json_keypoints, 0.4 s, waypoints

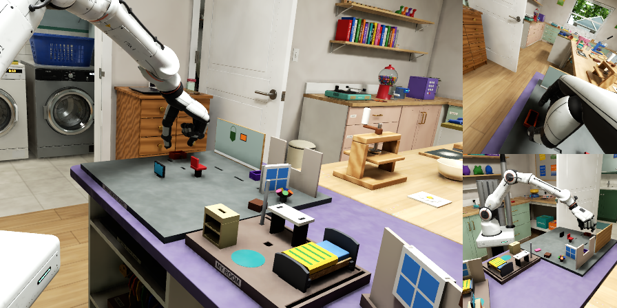R 327 735 71, -16 21 -96, 77 63 1, 37, tips 21 26 176, 21 107 178, 9 62 105, -14 57 94, -30 55 85. Base. Camera 473 -488 378, 2 97 -26, 100 1 10
{"arm": {"points": [346.8, 709.3, 186.2, 304.8, 716.6, 70.4, 349.3, 753.1, 70.8], "thumb": [21.5, 25.6, 176.3], "index": [21.5, 107.2, 178.0], "middle": [8.8, 61.6, 105.3], "ring": [-14.2, 57.2, 94.1], "little": [-30.2, 55.3, 84.8]}, "base": [0.0, 0.0, 0.000]}

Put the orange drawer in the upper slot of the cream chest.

{"arm": {"points": [348.8, 707.1, 151.0, 306.8, 715.9, 35.4, 351.3, 752.4, 36.3], "index": [21.4, 107.2, 178.0], "middle": [8.7, 62.4, 105.1], "ring": [-14.3, 57.2, 94.1], "little": [-29.4, 55.2, 84.6]}, "base": [0.0, 0.1, 0.000]}
